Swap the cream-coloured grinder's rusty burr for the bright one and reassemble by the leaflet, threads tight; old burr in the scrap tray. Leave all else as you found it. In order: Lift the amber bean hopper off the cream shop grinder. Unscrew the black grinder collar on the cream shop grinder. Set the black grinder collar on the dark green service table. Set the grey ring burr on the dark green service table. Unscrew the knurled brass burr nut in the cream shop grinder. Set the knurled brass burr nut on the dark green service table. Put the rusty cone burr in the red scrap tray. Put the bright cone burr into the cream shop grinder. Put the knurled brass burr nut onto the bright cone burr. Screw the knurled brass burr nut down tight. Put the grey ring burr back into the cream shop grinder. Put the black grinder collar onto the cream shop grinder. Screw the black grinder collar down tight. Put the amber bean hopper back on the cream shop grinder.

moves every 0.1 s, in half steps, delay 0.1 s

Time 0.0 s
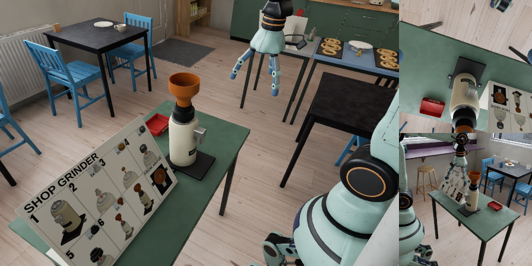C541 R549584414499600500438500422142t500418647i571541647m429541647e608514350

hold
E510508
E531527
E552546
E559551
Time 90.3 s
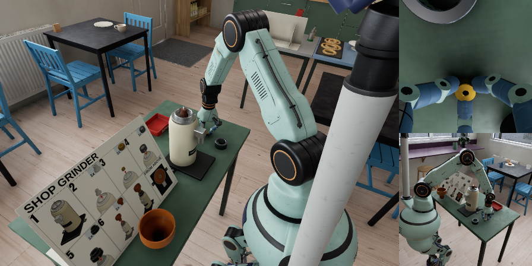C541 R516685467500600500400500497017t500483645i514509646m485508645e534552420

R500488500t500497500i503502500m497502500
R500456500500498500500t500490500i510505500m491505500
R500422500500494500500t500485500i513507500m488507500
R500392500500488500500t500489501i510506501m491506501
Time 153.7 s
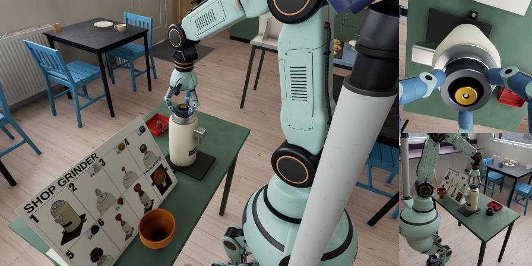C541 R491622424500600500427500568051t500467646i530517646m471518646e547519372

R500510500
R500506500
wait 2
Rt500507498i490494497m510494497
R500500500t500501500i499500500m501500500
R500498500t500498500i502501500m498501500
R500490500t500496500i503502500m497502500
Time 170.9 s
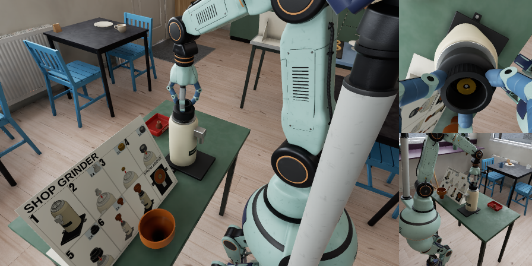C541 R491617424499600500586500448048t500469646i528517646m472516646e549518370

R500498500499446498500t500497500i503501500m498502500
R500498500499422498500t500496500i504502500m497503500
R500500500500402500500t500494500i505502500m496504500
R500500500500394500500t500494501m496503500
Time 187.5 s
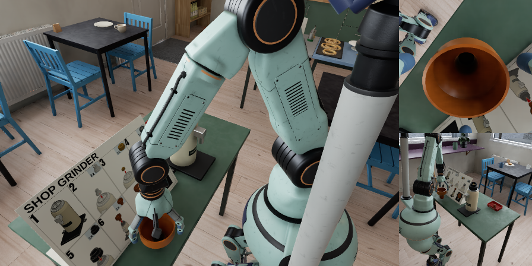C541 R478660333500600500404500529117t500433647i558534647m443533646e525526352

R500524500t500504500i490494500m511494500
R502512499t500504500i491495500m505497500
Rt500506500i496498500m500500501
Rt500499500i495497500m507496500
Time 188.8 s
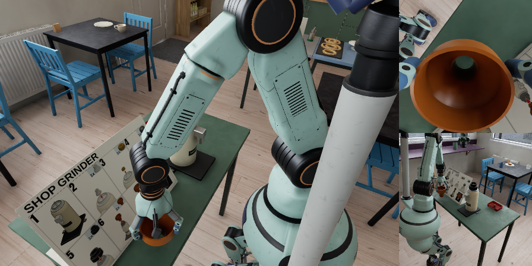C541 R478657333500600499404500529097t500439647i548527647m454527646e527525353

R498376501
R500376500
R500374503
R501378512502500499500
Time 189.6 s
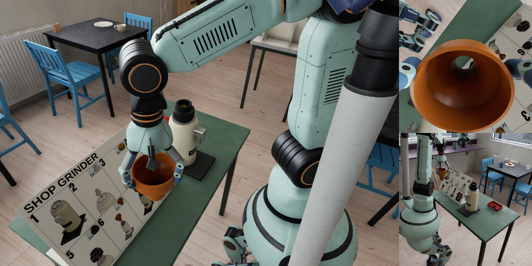C541 R479605339499600499404500529097t500439647i548527647m454526646e559515361

R513438605
R514462616
R516484622
R519494626i471484494m529482493
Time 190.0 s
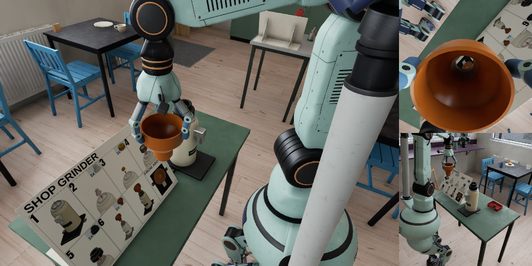C541 R482591360500600499404500529097t500439647i548527647m454526646e568514361

R517498624
R517500627502502499500
R517502627
R517502627
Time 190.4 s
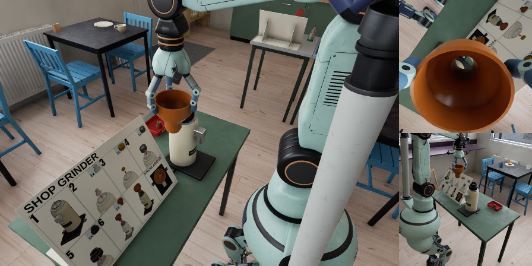C541 R486590387500600499404500529097t500439647i548527647m453526646e566514358

R517502624
R518500621
R516500602
R512502576
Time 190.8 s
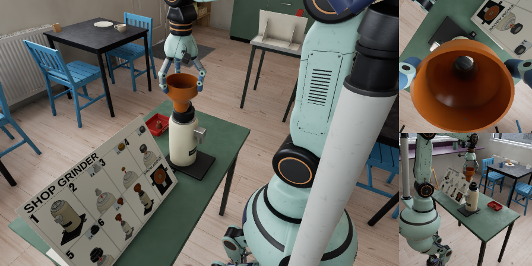C541 R489590413500600499404500529097t500439647i548527647m453526646e557515362

R507502542
R502500516
R500500503
hold
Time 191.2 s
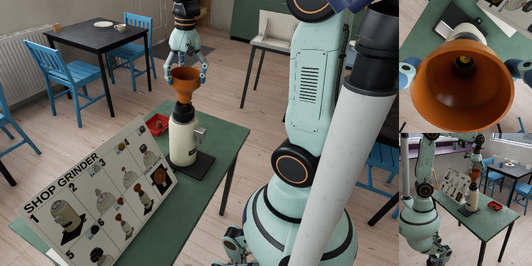C541 R491591424500600499404500530097t500439647i548527647m453526646e554516366

hold
Ri471483495m528481494
R498504501
R497512502
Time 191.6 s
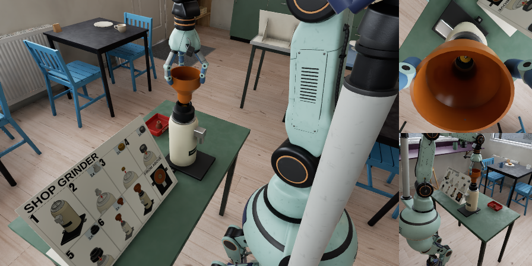C541 R491591424500600500404500530097t500439647i548527647m453526646e554516366

R495516504
R498516501
R500514500
R500510500
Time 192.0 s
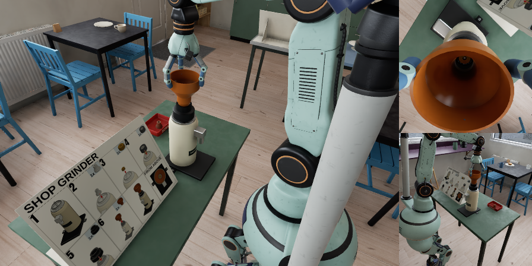C541 R490594424500600500404500530097t500439647i547527647m453526646e553517367

R498510501
R498512501
R500508500
R500504500
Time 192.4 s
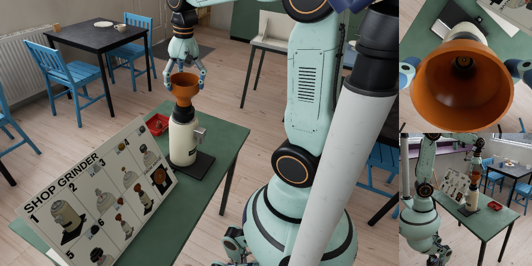C541 R490597425500600500404500530097t500439647i547527647m453526646e552517367

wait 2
R500502500t500511501i486491499m515491499
R500500500t500501500i500500501m500500501
R500498500t500498500i502501500m498501500
R500490500t500496500i503502500m497502500
R500466500t500491499i509505499m490506499
R502442499t500481499i519511499m480513499
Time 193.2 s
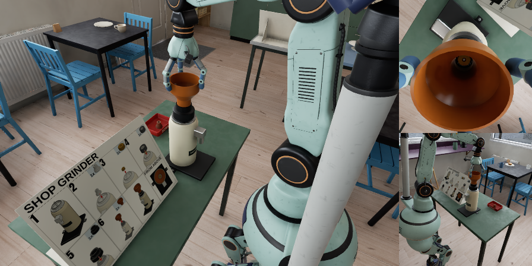C541 R490596425500600500404500530102t500436647i550528647m450527647e553517367

R506432495i519512500m480512500
R515436486m488508500
R530452473
R544470462t500500501
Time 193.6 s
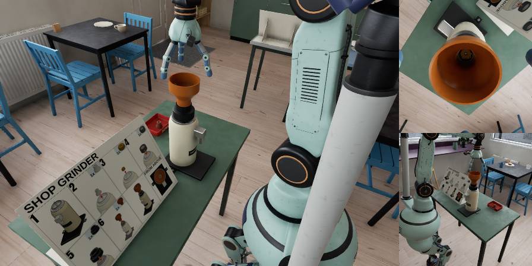C541 R491582423500600500404500529142t500418646i570541647m429540646e555516364

R546486461
R536496468
R520500483t500501500
hold
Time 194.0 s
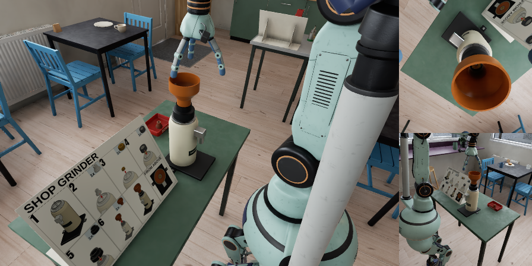C541 R500578415499600500404499529142t500417647i571541647m429541647e564514356

hold
hold
hold
hold
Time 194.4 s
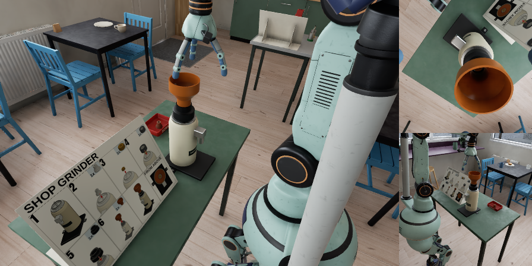C541 R501578415500600500404500529142t500418647i571541647m429541647e564514355

hold
hold
hold
hold
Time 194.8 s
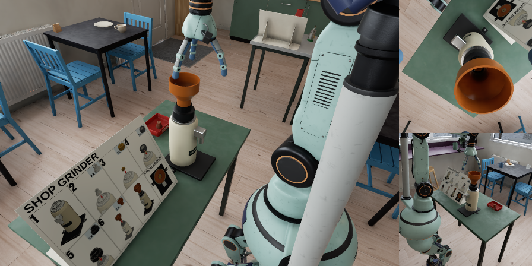C541 R501578415500600500404500529142t500418647i571541647m429541647e564514356

hold
hold
hold
hold
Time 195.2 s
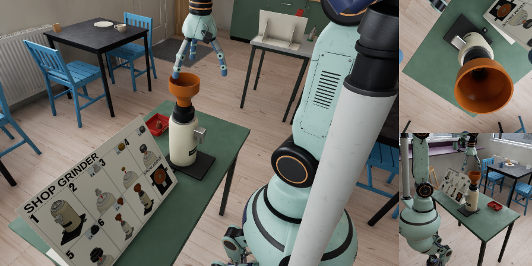C541 R501578415500600500404500529142t500418647i571541647m429541647e564514356

done
